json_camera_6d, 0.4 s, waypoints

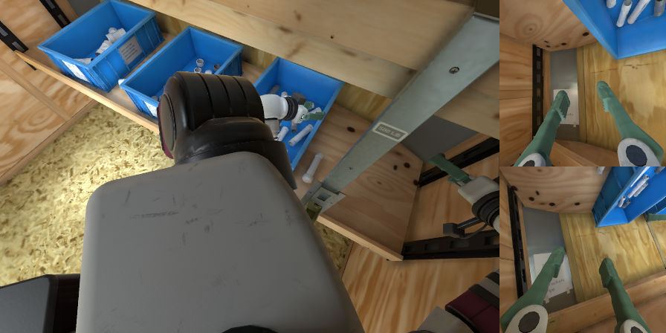R 454 8 467, 14 -50 86, -79 -57 -21, 60. L 214 -187 686, 79 -12 60, -51 -68 53, 47. Camera 890, 0 -43 -90
{"right": {"position": [0.454, 0.008, 0.467], "rotation": [-0.595, 0.651, 0.472, -0.792, -0.574, -0.207], "gripper": 0.060}, "left": {"position": [0.214, -0.187, 0.686], "rotation": [-0.340, 0.722, 0.603, -0.506, -0.681, 0.530], "gripper": 0.047}}

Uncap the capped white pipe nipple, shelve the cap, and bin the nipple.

{"right": {"position": [0.452, 0.006, 0.468], "rotation": [-0.605, 0.652, 0.457, -0.787, -0.578, -0.216], "gripper": 0.060}, "left": {"position": [0.273, -0.173, 0.668], "rotation": [-0.463, 0.843, 0.275, -0.722, -0.538, 0.435], "gripper": 0.047}}
